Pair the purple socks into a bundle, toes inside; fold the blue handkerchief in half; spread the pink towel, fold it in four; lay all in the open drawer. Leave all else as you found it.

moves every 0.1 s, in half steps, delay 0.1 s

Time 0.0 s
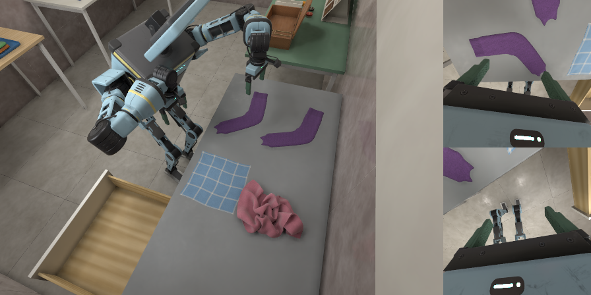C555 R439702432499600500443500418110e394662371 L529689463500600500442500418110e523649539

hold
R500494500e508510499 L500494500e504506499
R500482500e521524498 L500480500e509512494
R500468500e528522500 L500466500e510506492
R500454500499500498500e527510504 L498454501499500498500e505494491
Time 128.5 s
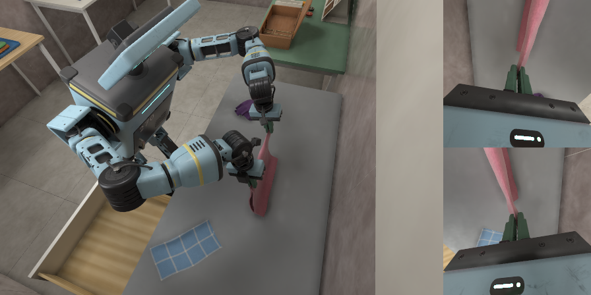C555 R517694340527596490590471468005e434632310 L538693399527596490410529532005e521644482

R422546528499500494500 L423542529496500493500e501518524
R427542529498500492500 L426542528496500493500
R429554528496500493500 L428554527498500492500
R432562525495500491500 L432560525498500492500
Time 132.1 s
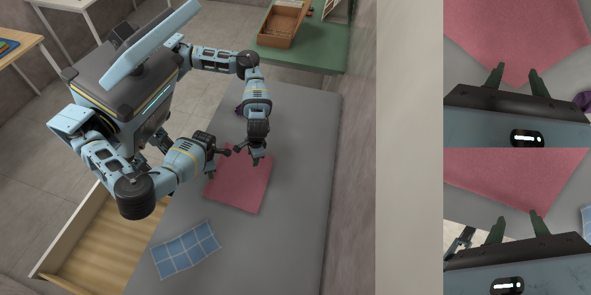C555 R477727373501600500521500402055e439646311 L525726385500600500479500598055e519660461

R525512534500546500500 L517514450500548500500
R525512534502548499508 L517514450500548500508
R522512534502546499500 L518512452499546498500
R520512530500540500500e523504531 L516512458499542498500
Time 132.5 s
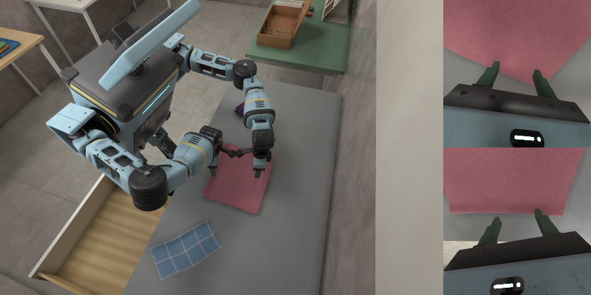C555 R482730379500600500490500400071e445649317 L529728375500600501510499599070e516663449

R512508519500524500500 L509506475500526500500
R506502506
hold
hold
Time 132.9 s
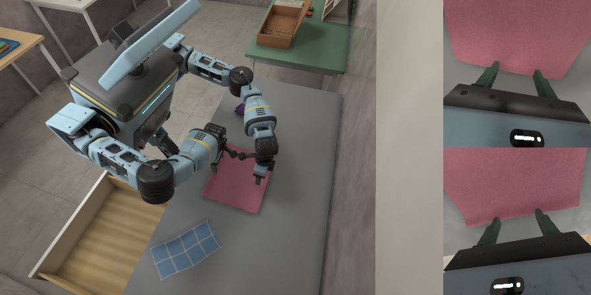C555 R485732384500600500467500406072e449650322 L531730368500600501534499594072e512665442

hold
hold
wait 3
R504514500500502500500 L504516498
R512540501 L511542499498502501500
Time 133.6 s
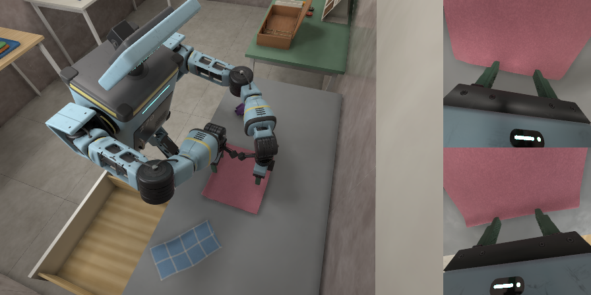C555 R485732384500600500467500406072e449650322 L531730368500600500534500594072e512665442

R514558501500502500500 L512560501
R513560502 L512562501
R508544503 L507548501499500498500
R503524501 L502528499
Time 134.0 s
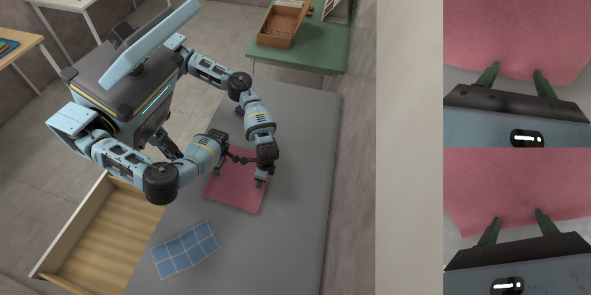C555 R488742385500600500466500406072e451657324 L534741368500600500535500594072e510671440

R500514500 L501518502
R500512500 L501514502
R500508500 L501512502
hold
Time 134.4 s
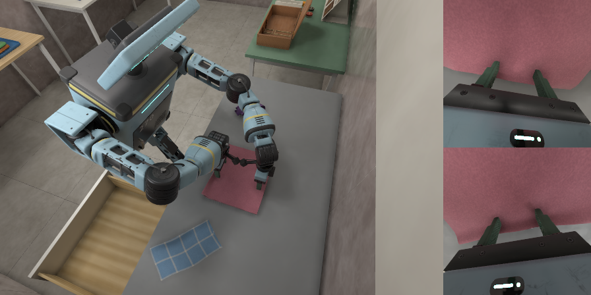C555 R488745385501600500466500406072e451658325 L534743368501600499535501594071e510672440

R500508500501502502494 L500510500501500502494
hold
R500508500500500500494 L501510502502500499494
L501508502
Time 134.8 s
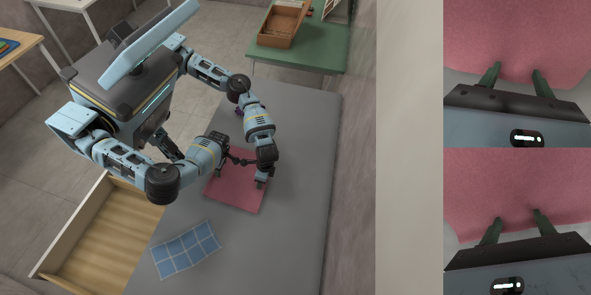C555 R488744385500600500465500406067e451659325 L534743368500600499535501594066e510672440

R499506498500500500494 L501508502500500500494
hold
R499508498501500502494 L501510502501500502494
hold
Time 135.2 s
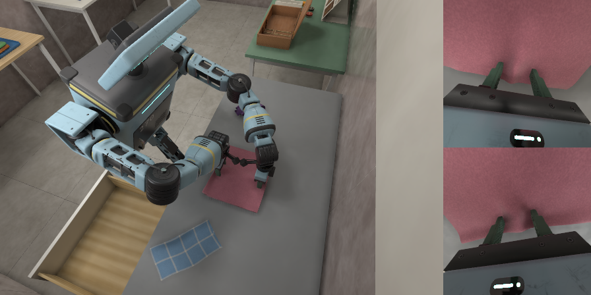C555 R488744385501600500465500406056e451658324 L534743368500600499535501594056e510672440

R500508500500500500494 L500508500502500499494
hold
R499508498501500502494 L501510502500500500494
hold
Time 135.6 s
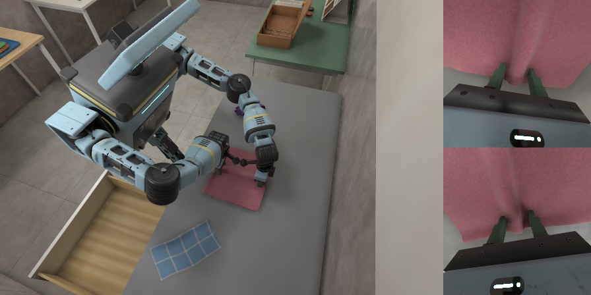C555 R488744385501600500465500406045e451659324 L534743368501600499535500594045e510672440

R499508498500500500494 L501510502501500502494
hold
R498508501501500502494 L501510502502500499494
hold
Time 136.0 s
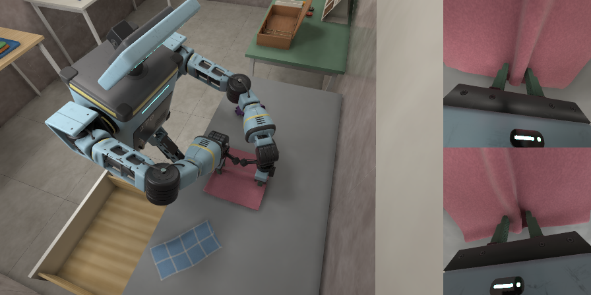C555 R488744385501600500465500406035e451659324 L534743368500600499535501594035e510672440

R498508501500500500494 L501510502500500500494
hold
R499508498501500502494 L501508502501498502494
hold
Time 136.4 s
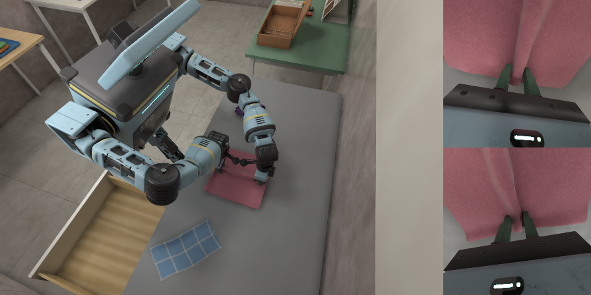C555 R488744385501600500465500406025e451659324 L534743368501600499535501594026e510672440

R499508498501500502494 L501510502502500499494
hold
R498510501498500501494 L501510502500500500494
hold
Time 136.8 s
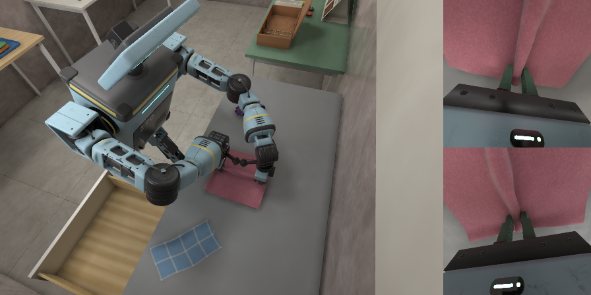C555 R488744385501600500465501406018e451659324 L534743368501600499535501594019e510672440

R498508501
hold
R497508499501498502494 L501510502503500501494
hold
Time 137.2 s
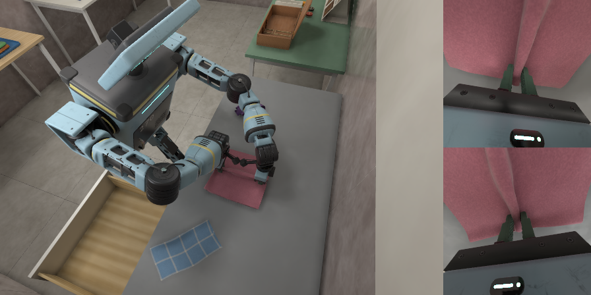C555 R488744385501600499465500406016e451659325 L534743368500600499535501594016e510672440

hold
hold
R500482500 L502484504
R500454500501502502500 L501456502
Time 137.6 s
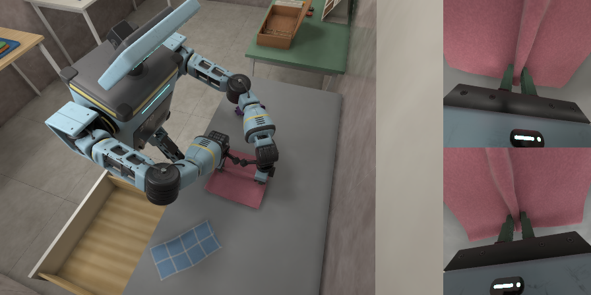C555 R488744385501600500465500406016e451659324 L534743368500600500535500594016e510672440

R499434498 L501434502500500500504
R495428496501500502495 L498428501
R495428487501492502495e483454482 L497428504500494500500
R493430479501484502500 L497430506501484502500
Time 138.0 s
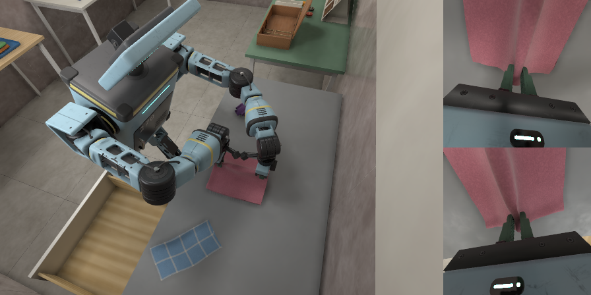C555 R488730384500600500465500406013e449652322 L534729368500600500534500594015e512666442

R488432465500472500500 L497432511501472502500e509460513
R485434454500462500495 L493436513500460500500e510460515
R485440442498456501500 L487442514500456500500e510466519
R487450437498454501500 L483450516500454500500
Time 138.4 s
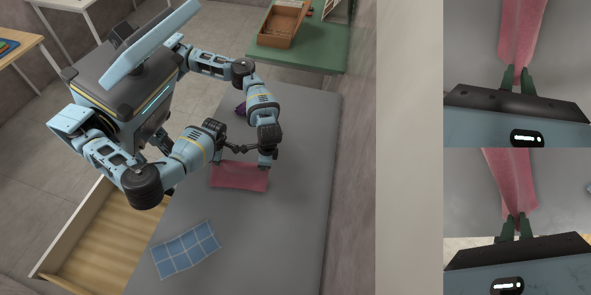C555 R486717377500600501484501401013e443643315 L533716370500600500516500599015e514658445

R491464439500454500500 L481464515501454502500
R496476446500456500500 L480476513501456502500
R498488449498456501500 L479488511500456500500
R501492450498454501504 L478492509500454500500
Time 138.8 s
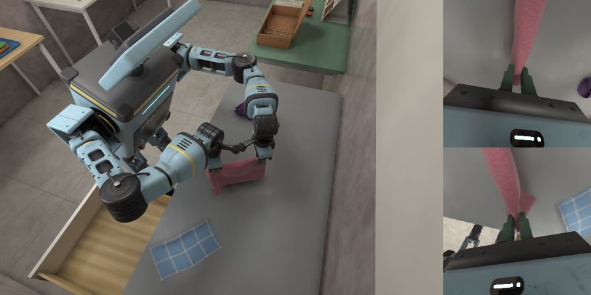C555 R484708363500600501521501402012e433641307 L528707374500600500478500598015e516654450

R502496447498454501500e473502478 L474498511500454500500e504490512
R503500446500454500504e474504480 L472500510500456500500
R503500446500454500500e474506480 L472500510500456500500
R503502446498456501500e477508483 L471502513501454502500
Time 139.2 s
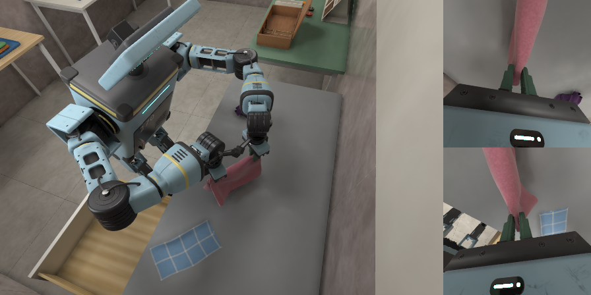C555 R485707353500600500550500413011e427642302 L523706376501600499450501587015e517652453

R504500448498456501500e478506484 L470500511501456502500
R503500453500460500500 L473500510501462502500
R500502470500476500500 L485500506502476499500
L497500504
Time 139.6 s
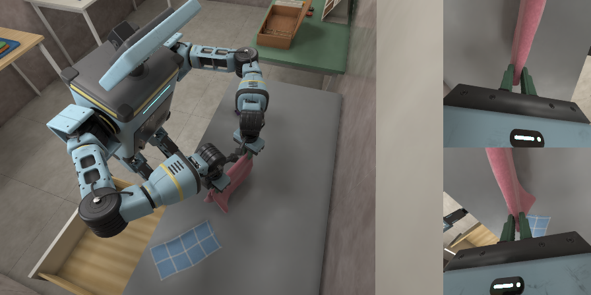C555 R485707342500600501574501433010e422643298 L517706378500600500426500567015e518652455

R499502498498498501500
L505502504500500500500
hold
hold
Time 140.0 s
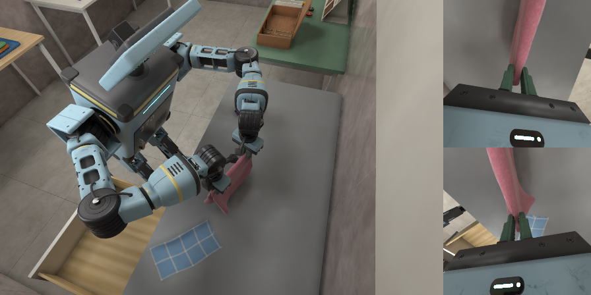C555 R486707341500600501577500436011e422644298 L516706378500600500423500564015e518652456

hold
hold
hold
hold
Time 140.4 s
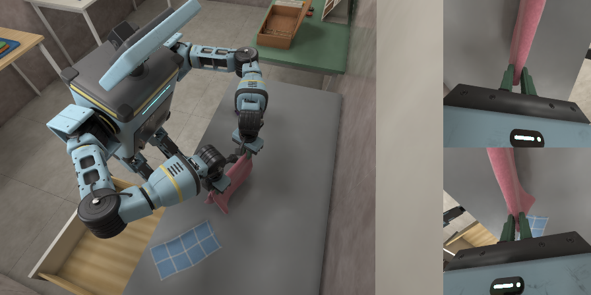C555 R486707341500600501577500436011e422644298 L516706378500600499423500564015e518652456

hold
hold
hold
hold
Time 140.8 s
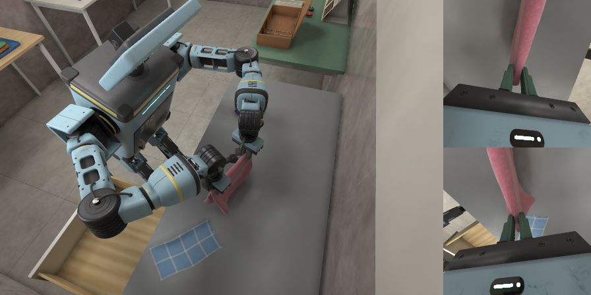C555 R486707341500600501577500436011e422644298 L516706378500600499423500564015e518652456

hold
hold
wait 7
B500500496
B500500489
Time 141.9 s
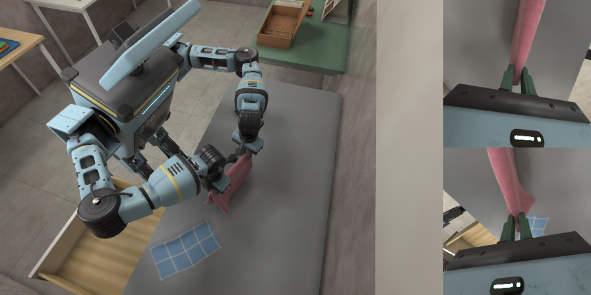C555 R486707341500600501577500436011e422644298 L516706378500600499423500564015e518652456

B500500481
B501500472
B501500463
B501500455
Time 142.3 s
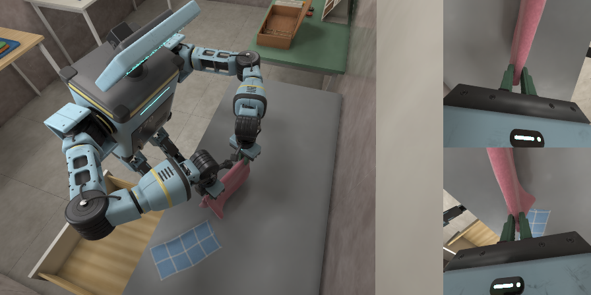C555 R480707335500600501573500431010e415644296 L512706370500600499427500569015e519652449

B501500449
B501500442
B501500436
B501500430
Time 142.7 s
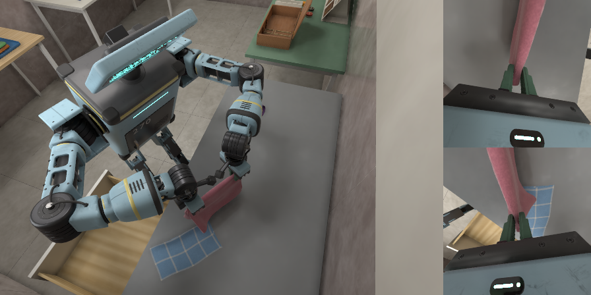C555 R466707324500600501563500422010e395644295 L503706355500600499437500578015e521652430

B501500425
B502500422
B502500420
B502500418
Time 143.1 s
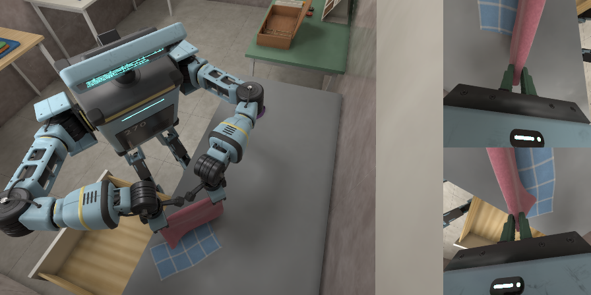C555 R438707310500600500541500409010e365644298 L481706330500600500459500591016e518652402

B501500418
B501500418
B502500419
B502500421
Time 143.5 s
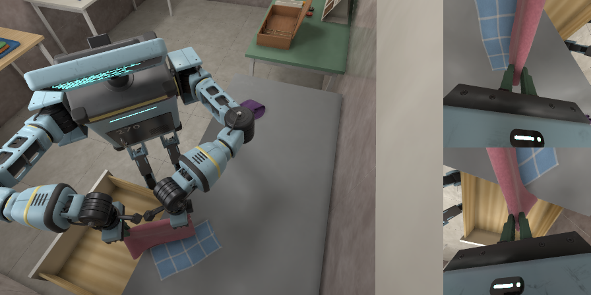C555 R411707304500600500521500402010e334644310 L458706314500600500480500598015e508652373

B502499425
B501499429
R498500501500502500504 B501500434
B501500440
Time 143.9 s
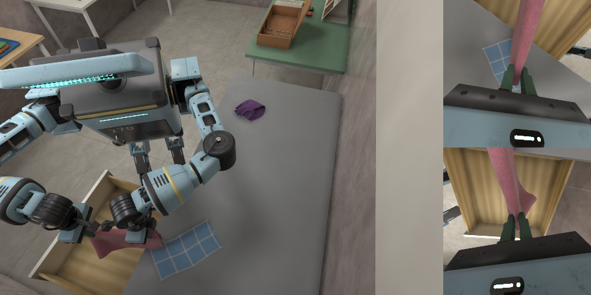C555 R379708304501600500495500400010e309644327 L427706301500600500505500600015e492652349

B501500447
R500500500 B501500454
B501500461
B500500469
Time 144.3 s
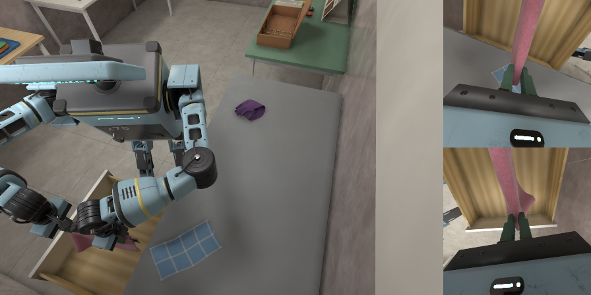C555 R360707308501600500480500402010e293644343 L407706298500600500520500598015e478652334

B500500477
B500500486
hold
hold
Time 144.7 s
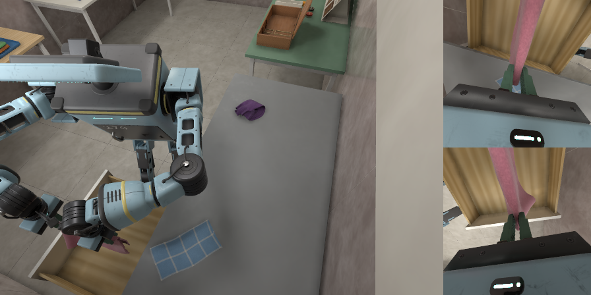C555 R353707310501600500474500403010e287644351 L399706298500600500526500596015e471652328

R500500500500500500500 L500500500500500500500
hold
hold
hold
